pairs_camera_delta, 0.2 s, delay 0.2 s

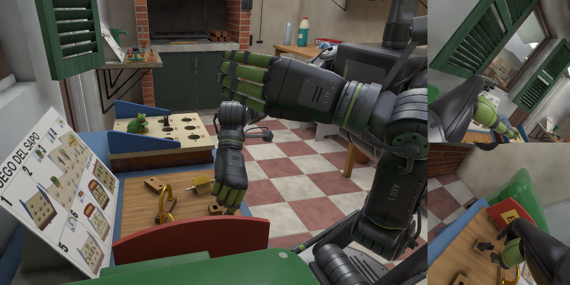R 26 152 710, -31 89 33, 25 41 -88, 18, tips 15 23 125, 15 70 125, 6 43 74, -10 40 66, -22 39 60. L 71 -113 463, -39 -34 86, 88 12 45, 96, tips 15 12 123, 21 -106 124, 4 -106 125, -13 -107 122, -28 -104 102. Base. Camera 518, 1 -91 -41

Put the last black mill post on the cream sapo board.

R: position x=-1 y=+30 z=+14 rotation rx=-0.4 ry=+0.5 rz=+0.1 thumb thumb_x=+0 thumb_y=+0 thumb_z=+0 index index_x=+0 index_y=+0 index_z=+0 middle middle_x=+0 middle_y=+0 middle_z=+0 ring ring_x=+0 ring_y=+0 ring_z=+0 little little_x=+0 little_y=+0 little_z=+0 | L: position x=+0 y=+0 z=+0
